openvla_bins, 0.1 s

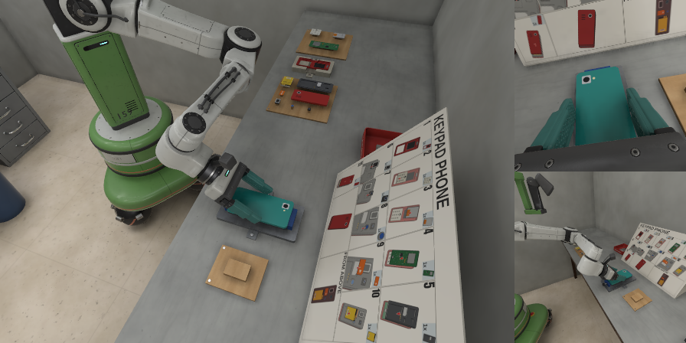R 7 73 670, 79 56 26, -33 74 -58, 71. Base. Camera 618, -2 -62 -78

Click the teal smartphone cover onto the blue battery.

128 128 128 127 129 127 245 128 128 128
